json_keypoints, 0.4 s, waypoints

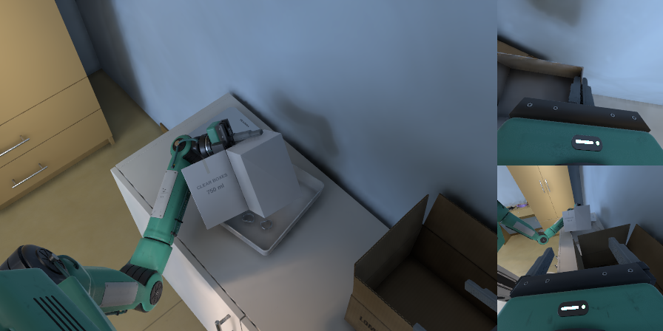R 576 -226 1161, 8 95 -30, 100 -8 1, 110. L 672 361 995, 64 -66 39, 11 58 81, 2. Camera 176 -269 1987, 34 47 -81, 76 -65 -5
{"right": {"points": [566.4, -340.3, 1196.7, 511.0, -221.0, 1160.4, 640.6, -231.2, 1162.0]}, "left": {"points": [595.5, 440.5, 948.0, 673.1, 367.2, 1004.0, 670.7, 354.3, 986.0]}}

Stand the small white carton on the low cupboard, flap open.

{"right": {"points": [566.0, -340.4, 1196.8, 510.7, -221.1, 1160.4, 640.2, -231.3, 1162.1]}, "left": {"points": [585.8, 384.5, 1004.3, 658.3, 291.9, 1030.2, 657.7, 288.0, 1009.4]}}
